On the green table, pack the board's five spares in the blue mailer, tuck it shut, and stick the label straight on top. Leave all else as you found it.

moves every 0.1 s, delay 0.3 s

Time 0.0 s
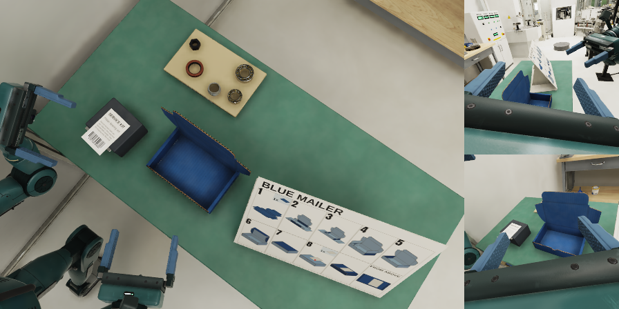C577 R458689253510529595599499490110e487725158 L420670300593507464464534413110e373736289

hold
R500498500 L500498500
R500493500e500493500 L500493500e500493500
R500486500e500486499 L500486500e500486500
R500479500e500480501 L500480500e500480500
R500475500e501476503 L500475500e501476502
R500475500e501477503 L500475500e501476502
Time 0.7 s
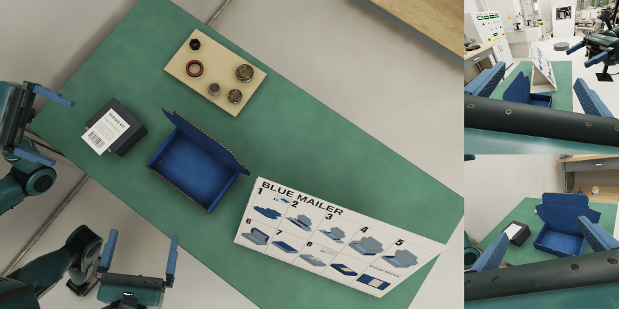C577 R458686253510529595599499490110e487723158 L420668300593507464464534413110e373735289

R500479500e500479501 L500478500e500479501
R500480500e500480500 L500480500e500480500
R500481500e500480500 L500480500e500480500
R500482500e500481499 L500482500e500482499
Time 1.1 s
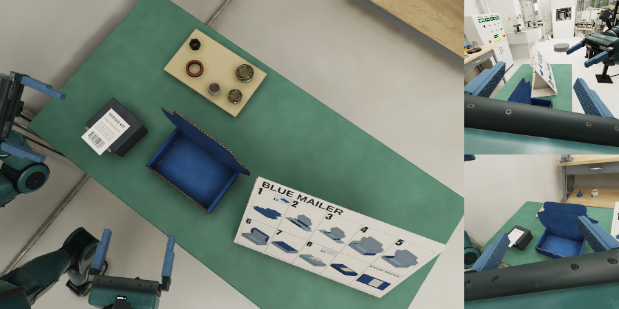C577 R458676253510529595599499490110e487714159 L420658300593507464464534413110e374725290

R500482500e500482499 L500482500e500482499
R500480500e500481500 L500480500e500481500
R500480500e500480501 L500479500e500480500
R500481500e500481499 L500481500e500481499
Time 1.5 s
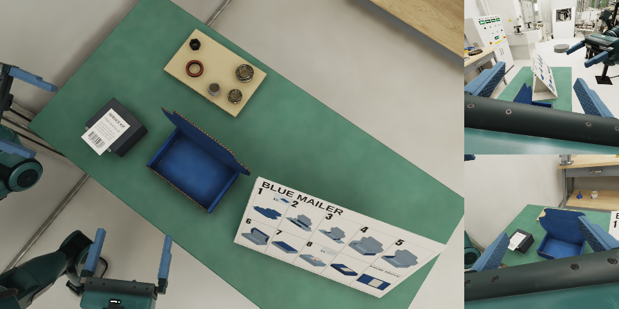C577 R458668253510529595599499490110e487705159 L420649300593507464464534413110e374716290

R500481500e499481499 L500482500e500481499
R500484500e499482497 L500484500e499484498
R500490500e498487496 L500489500e499489498
R500496500
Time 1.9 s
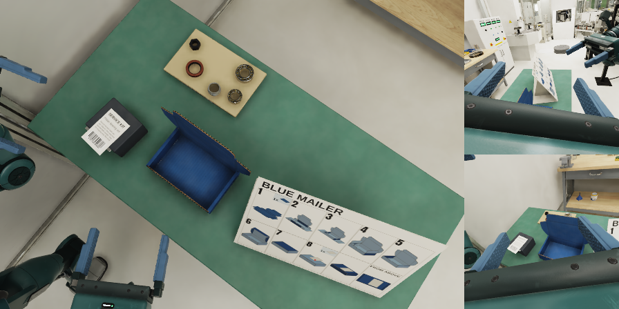C577 R458659253510529595599499490110e487697159 L420641300593507464464534413110e374708290

L500500500
hold
hold
hold
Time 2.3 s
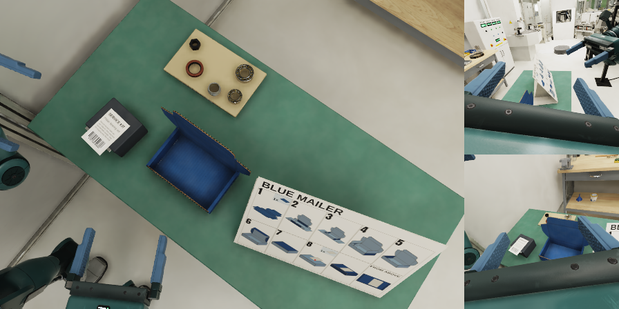C577 R458656253510529595599499490110e487691158 L420637300593507464464534413110e373703289

B502499501
B512496506
B526491514
B535487520
B535487520
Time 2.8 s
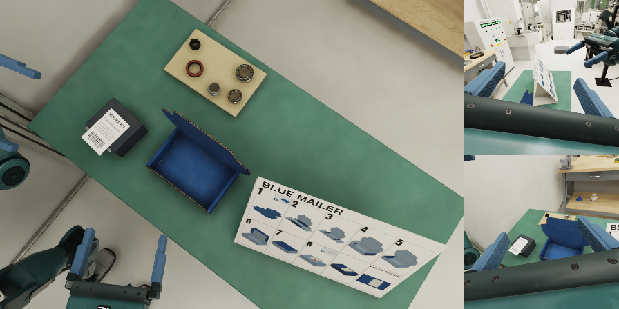C577 R458655253510529595599499490110e487692158 L420637300593507464464534413110e373703289

B524492513
hold
hold
hold
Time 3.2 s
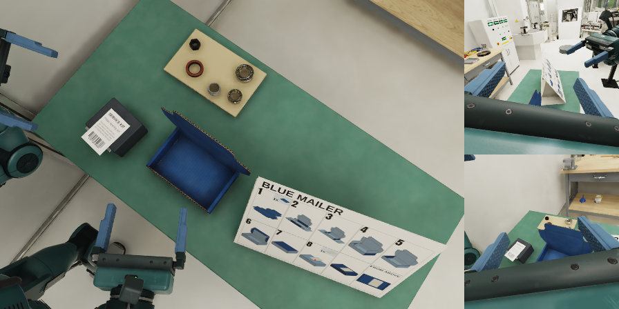C577 R468656265505529596600499495110e500692172 L427637310595508469468534411110e380703297

hold
hold
hold
hold
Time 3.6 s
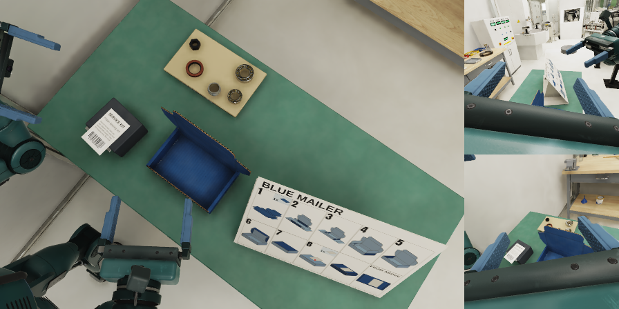C577 R468655267504529596600499496110e502692174 L427637311595507470469534411110e381703298

R503502505497497499460
R506504510495494498460 Le493502504
R507505515493491496460
R508507517491489495460 Le491503505
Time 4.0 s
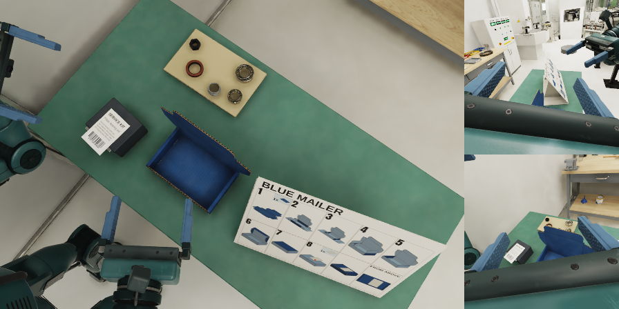C577 R468655267504529596600499496110e502692174 L427637311595507470469534411110e381703298

R509510519489488495460 Le490503506
R510512521489488495460
R509515522489487495464 Le492502505
R508517522489487495500
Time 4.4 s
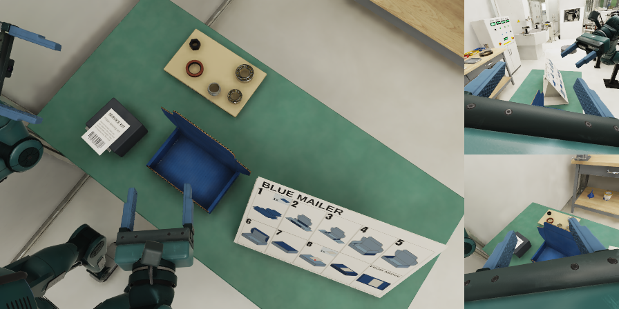C577 R471658273494539592599494509079e503690178 L427637311595507470469534411110e378704300

R508518522489488495500 Le494501503
R508520522489488495500
R507522522489487494500
R507522522489487494500
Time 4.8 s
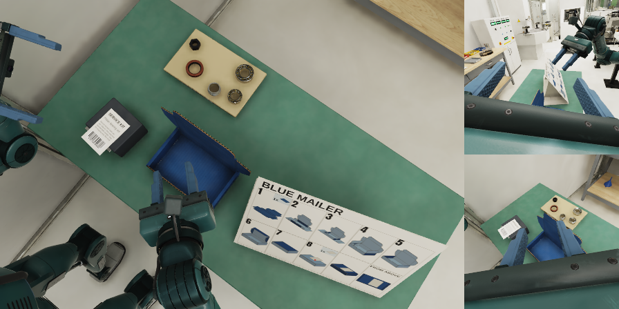C577 R475664282481555582595490529043e503688187 L427637311595508470469534411110e375704302

R507523521489488495500 L499500500
R507524521489488495500
R506524521489488494500
R506524521489487494500
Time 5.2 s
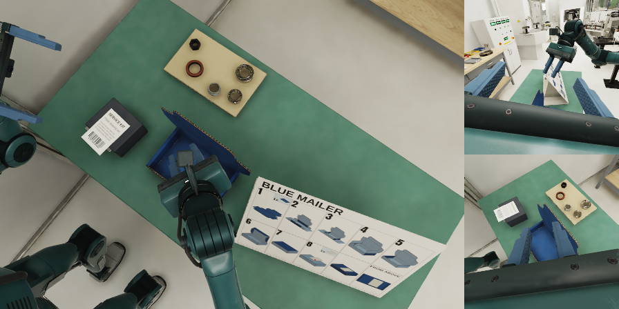C577 R478673292471569566587489549034e501685199 L427637311595507470469534411110e374705302

R506523521490488495500
R506522520490489495500
R506520517491490495500
R505516514493491496500
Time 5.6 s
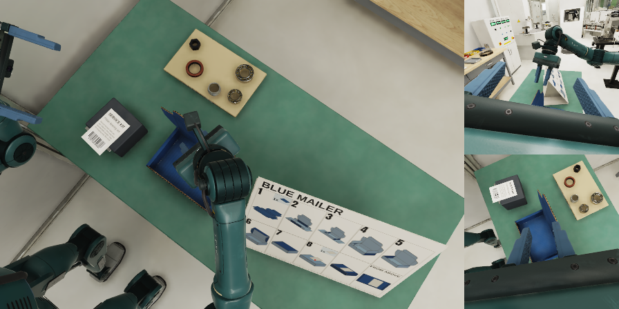C577 R481684301466581547575493566034e497680212 L427637311595507470469534411110e374705302

R504512510494493497500
R503508507496495497500
R502504504498498498500
hold
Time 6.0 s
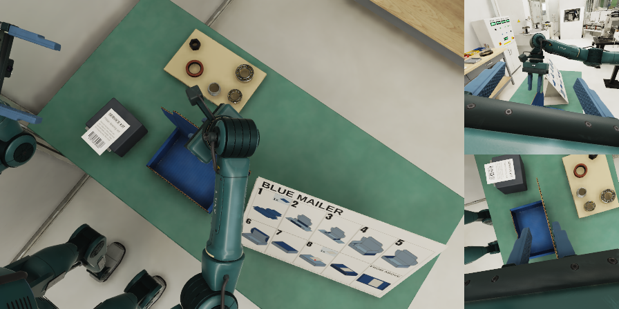C577 R484693309465589530563498578034e490674224 L427637311595507470469534411110e374705302

hold
hold
R498513502
R497525503
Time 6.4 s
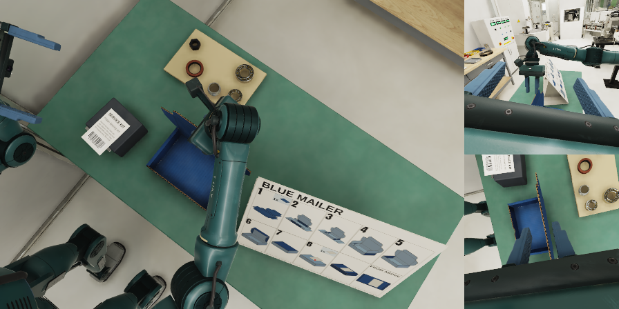C577 R484695310466591525559500581034e486671228 L427637311595507470469534411110e374705302

R498532502
R499532501500501500500
R499532500
R499531500
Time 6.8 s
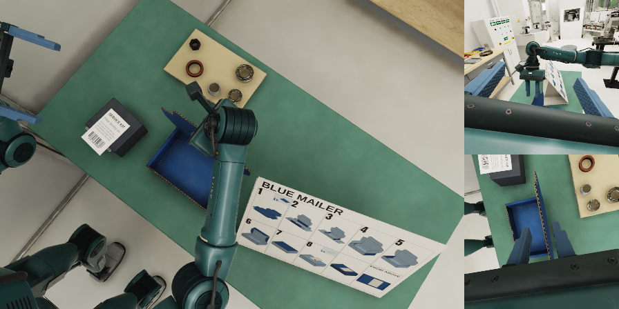C577 R484702311466591525559500580034e486674228 L427637311595507470469534411110e374705302

R500527500
R500520500
R500511500
hold
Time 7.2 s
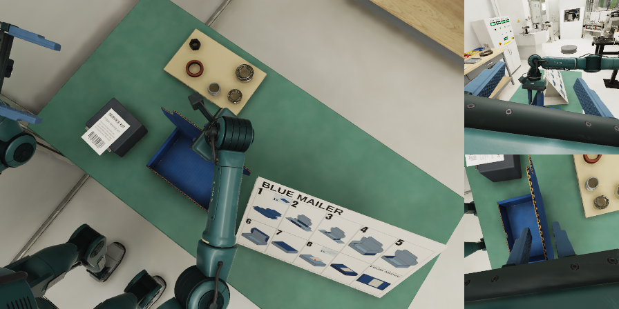C577 R483715311466591525560500580034e487682226 L427637311595507470469534411110e374705302

hold
R500500500500500500466
hold
hold
hold
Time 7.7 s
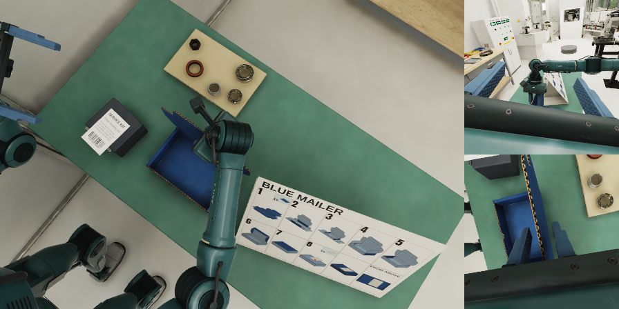C577 R483719311466591525560500580034e487685225 L427637311595507470469534411110e374705302

hold
hold
hold
hold
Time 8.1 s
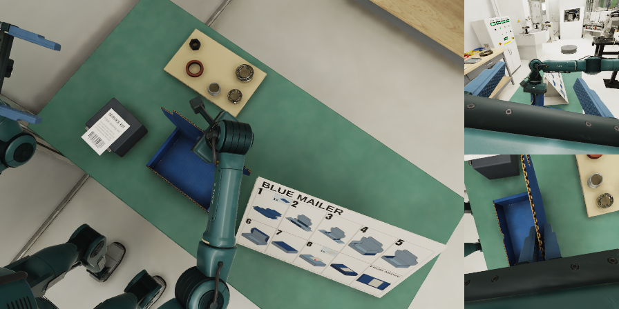C577 R483719311466591525560500580005e487685225 L427637311595507470469534411110e374705302

R500497500
R500488500
R500478500
R500479499500505500500
R500486498500511500500
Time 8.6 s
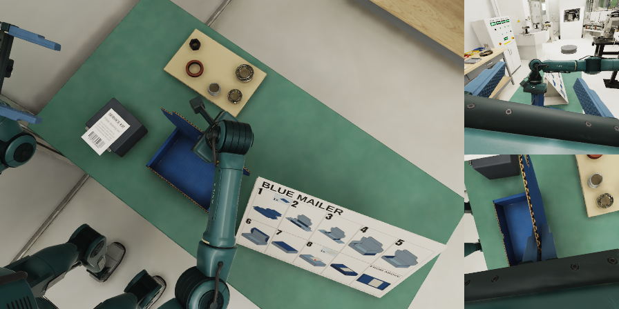C577 R483719311466591525560500580002e487684225 L427637311595507470469534411110e374705302

R501493495500515500500e507509488 L500500500
R501497491500517501500e509512484
R500500488500518501500
R500500486500518500500
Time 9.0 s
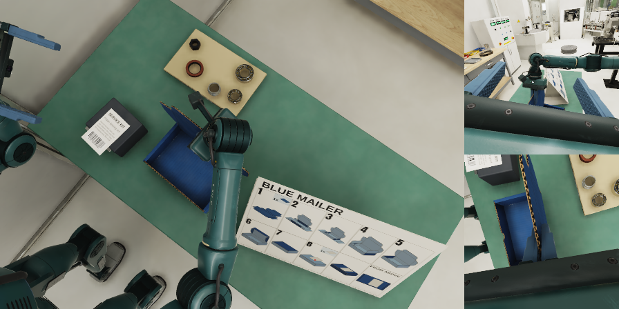C577 R483711311469591528566500575002e488682224 L427637311595507470469534411110e374705302

R499500484500517500500
R499500482500517500500
R500500480499517501500
R500500480499517501500
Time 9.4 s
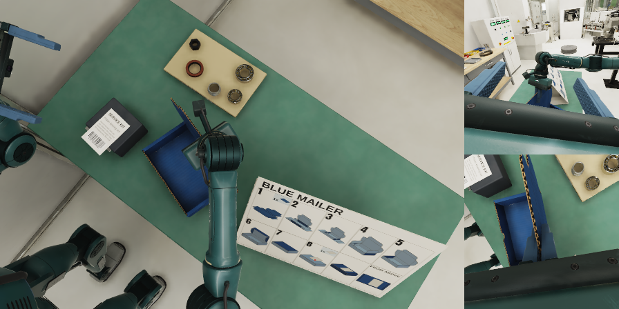C577 R484711306477591536584500555002e493687216 L427637311595507470469534411110e374705302

R500500482500516500500
R499501484500514500500
R500503488500511500500
R500506492499508500500
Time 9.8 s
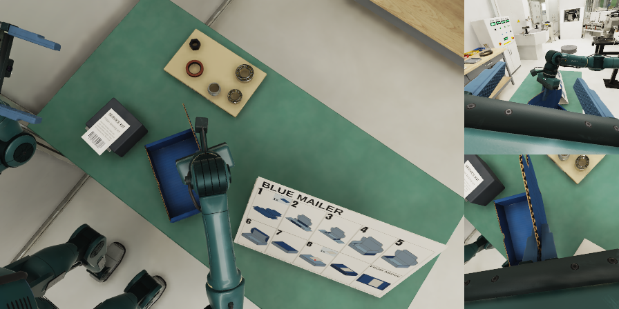C577 R483711298486591540595500532002e496690207 L427637311595507470469534411110e374705302

R500511496
R500515498
R500517499500500501500
R500515499
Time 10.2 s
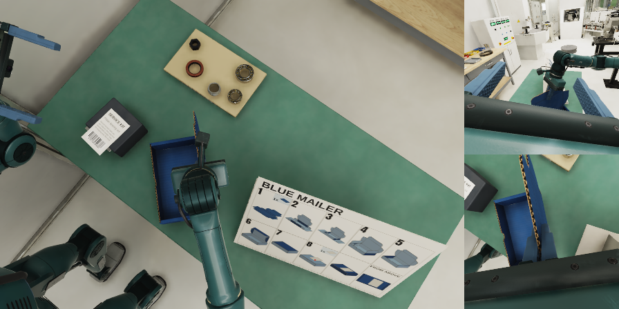C577 R483712293494591542599500515002e498692202 L427637311595507470469534411110e374705302

R500508500
hold
R500500500
hold
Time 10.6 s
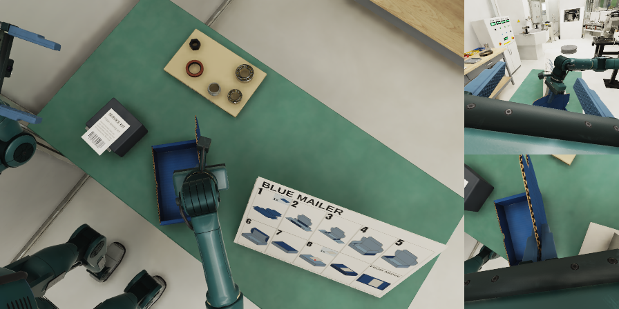C577 R483719292494591542599500514002e498695200 L427637311595507470469534411110e374705302

R500500500500500500528
hold
hold
hold
hold
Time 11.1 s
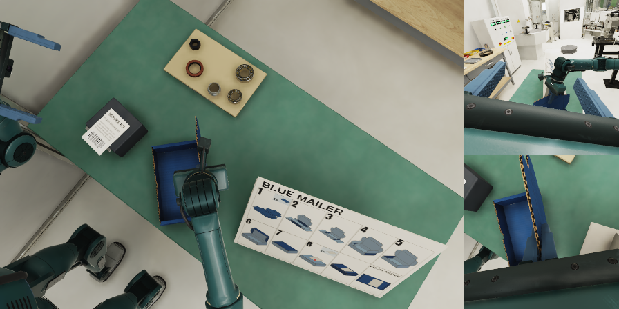C577 R483719292494591542599500514003e498695199 L427637311595507470469534411110e374705302

hold
R500498500
R500488500
R500476500
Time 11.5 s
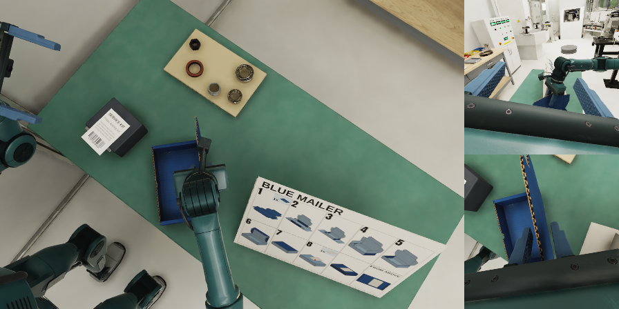C577 R483719292494591542599500514030e498695200 L427637311595507470469534411110e374705302

R500465500
R498461500501500500500
R486470499504497501500
R473484498507492504500
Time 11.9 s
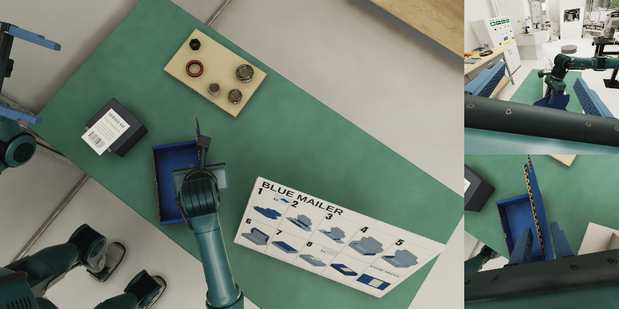C577 R483714292494591542599500514030e498693201 L427637311595507470469534411110e374705302

R463499497510490506500
R459507497512489506500
R457511496513488506500
R457510496513488506500
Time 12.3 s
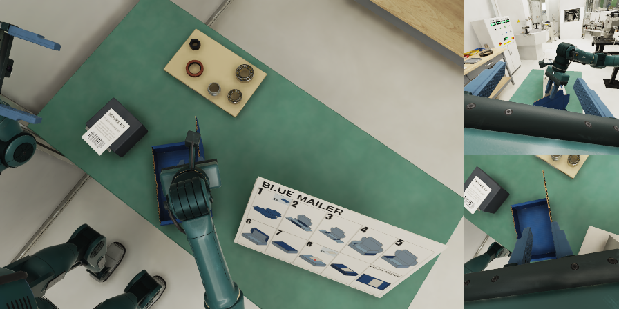C577 R477702292489588546598502519030e499689202 L427637311595507470469534411110e374705302

R457510496512489507500e491527488
R459510496512489506500
R463509497511490506500
R470506497509492505500
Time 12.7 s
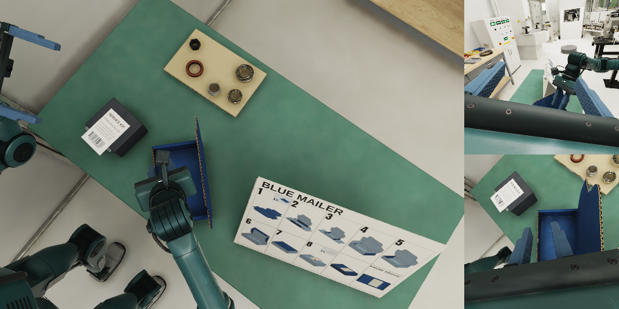C577 R459705290473576559593505536030e497698196 L427637311595507470469534411110e374705302

R477505498507493504500
R483504498505495502500
R491502499
hold
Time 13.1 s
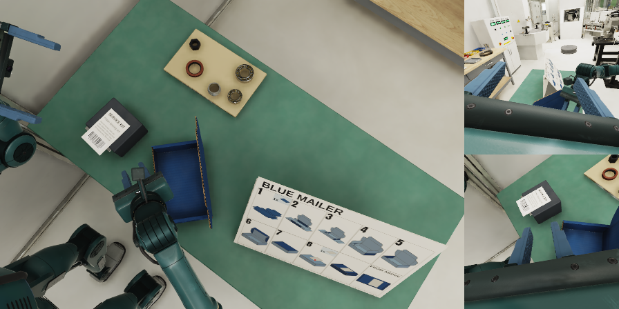C577 R444709289459564565587505550030e493708192 L427637311595507470469534411110e374705302

R500500500
hold
B500500499
B500500493
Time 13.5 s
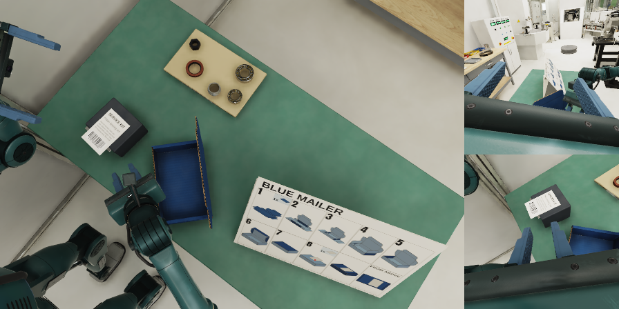C577 R439710289455560566584504554030e492710191 L427637311595507470469534411110e374705302

R500500500 B501499482
B502498468
B503497455
B504497444
B504496436
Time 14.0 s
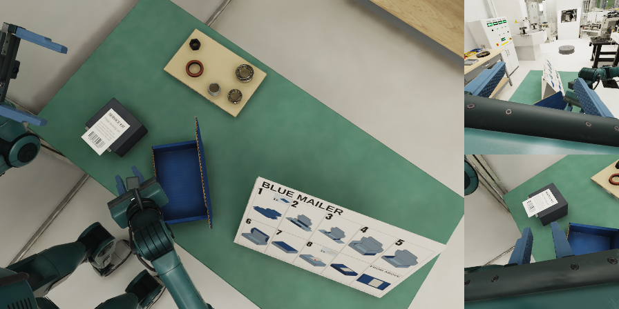C577 R442710286457560567586504551030e492710188 L431637310594507466466534412110e377705302

B504496430
B505496426
B505496425
B505495426
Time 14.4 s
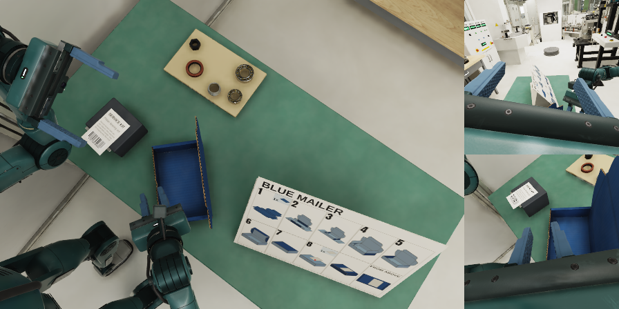C577 R458710274470560574594504535030e490710170 L451637299587507451451534420110e395705301

B504496429
B504496436
B504497444
B503497455
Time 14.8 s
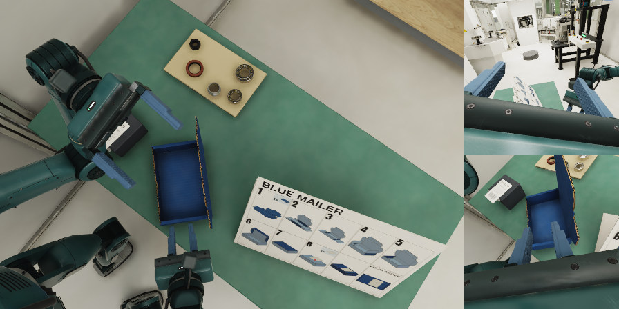C577 R475710254487560579599504513030e483710146 L474637279573507433435534433110e420705294

B502498466
B501499479
hold
hold
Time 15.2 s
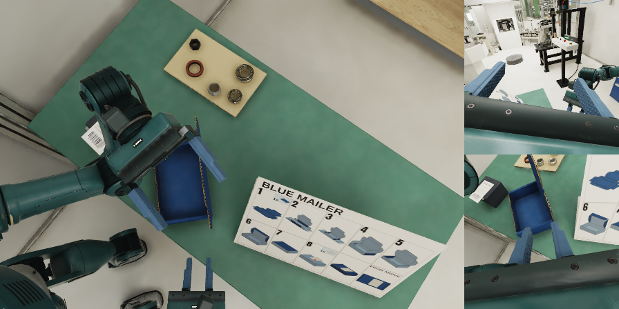C577 R484710237499560580600504498030e474710128 L487637263562507422425534444110e437705286

hold
hold
hold
hold
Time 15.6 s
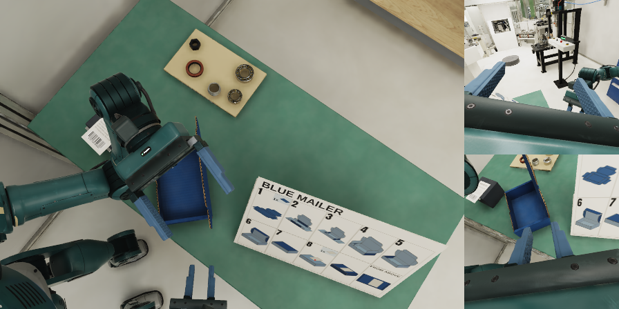C577 R485710235501560580600504495030e472710125 L489637261560507420423534446110e441705284

L501500501500499499500
L503500504501498498500
L505499509502496496500
L507498514502494494500e494503510
L510498518503492491500e491505514
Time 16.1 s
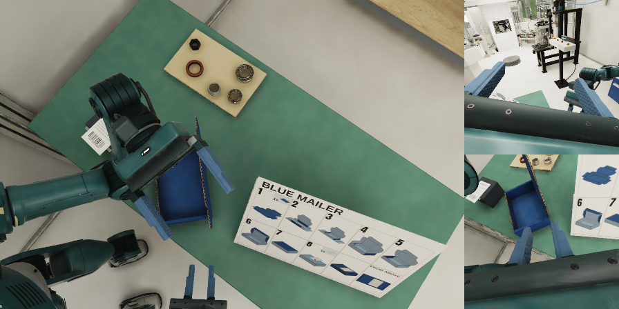C577 R485710235501560580600504495030e472710125 L489637261561507421424535445110e440705284

L512498522506489489500e489505516
L513498527508486487500e487505518
L513498532510485486500e485506520
L513497538512483484500e483506521
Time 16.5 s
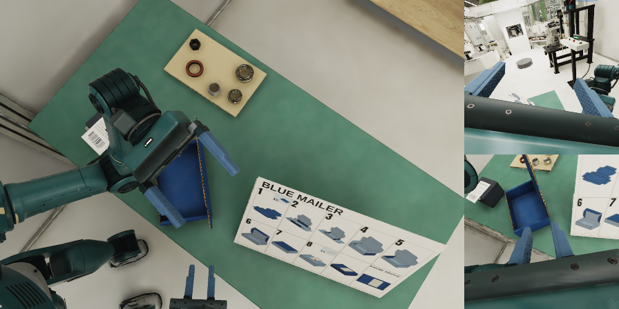C577 R485710235501560580600504495030e472710125 L493636267569503428434545440110e438706287

L512496543515481483500e480505523
L509494547519478481500e476505526
L507493551524476481500e473504527
L505493555528474481500e472502526
